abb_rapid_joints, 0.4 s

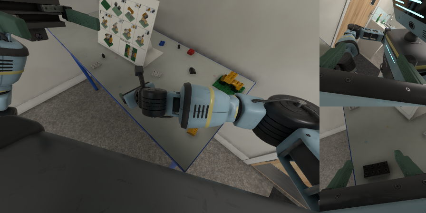R joints 107 1 -95 97 -155 53 64, 495 216 63, 52 64 -56, 78 -63 0, 89. L joints 68 52 2 118 -36 78 -19, 377 223 361, -16 -98 -7, -94 13 33, 110. Torso joints 316. Base. Camera 209 18 452, 52 14 -84, 26 -97 0
T_ROB_R: MoveAbsJ [106.7,0.7,-94.7,97.0,-155.1,53.3,64.3], vmax, fine, tool0;
T_ROB_R: g_MoveTo 89.3;
T_ROB_L: MoveAbsJ [67.8,51.9,1.7,117.8,-35.9,78.2,-18.5], vmax, fine, tool0;
T_ROB_L: g_MoveTo 110.0;
Set_torso [315.5];
Set_base [0.0,0.0,0.0];

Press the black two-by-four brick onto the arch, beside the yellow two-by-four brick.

T_ROB_R: MoveAbsJ [102.9,0.8,-96.0,94.9,-158.9,50.8,64.1], vmax, fine, tool0;
Set_base [0.0,-0.1,0.0];
